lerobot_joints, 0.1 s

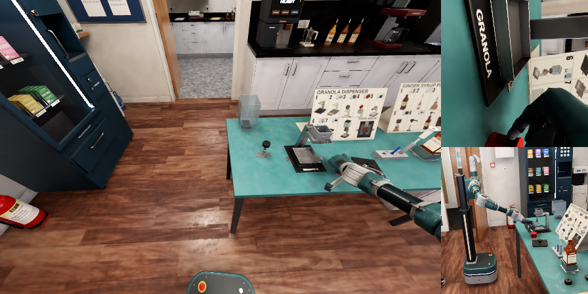R joints 52 70 -80 77 15 -28 25, 593 -553 42, 23 -67 -70, 95 33 -1, 4, tips 15 33 125, 16 60 125, 6 44 74, -10 41 66, -22 39 60. Torso joints 681. Base. Camera 133 0 643, 69 5 -72, 7 -100 0
{"j1.pos": 52.5, "j2.pos": 70.0, "j3.pos": -79.8, "j4.pos": 76.7, "j5.pos": 15.4, "j6.pos": -28.0, "j7.pos": 24.8, "grip.pos": 4, "thumb_x.pos": 14.9, "thumb_y.pos": 32.9, "thumb_z.pos": 124.6, "index_x.pos": 15.7, "index_y.pos": 60.2, "index_z.pos": 125.3, "middle_x.pos": 5.9, "middle_y.pos": 43.7, "middle_z.pos": 74.4, "ring_x.pos": -9.7, "ring_y.pos": 40.5, "ring_z.pos": 66.4, "little_x.pos": -21.7, "little_y.pos": 38.7, "little_z.pos": 60.0, "t1.pos": 681.3, "forward.pos": 0.0, "left.pos": 0.0, "turn_left.pos": 0.0}

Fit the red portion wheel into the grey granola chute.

{"j1.pos": 51.0, "j2.pos": 68.0, "j3.pos": -79.4, "j4.pos": 72.3, "j5.pos": 13.8, "j6.pos": -25.3, "j7.pos": 25.9, "grip.pos": 4, "thumb_x.pos": 14.8, "thumb_y.pos": 33.0, "thumb_z.pos": 124.6, "index_x.pos": 15.3, "index_y.pos": 60.5, "index_z.pos": 125.8, "middle_x.pos": 5.8, "middle_y.pos": 43.6, "middle_z.pos": 74.2, "ring_x.pos": -9.7, "ring_y.pos": 40.6, "ring_z.pos": 66.3, "little_x.pos": -21.6, "little_y.pos": 38.7, "little_z.pos": 60.1, "t1.pos": 681.3, "forward.pos": 0.0, "left.pos": -0.1, "turn_left.pos": 0.0}
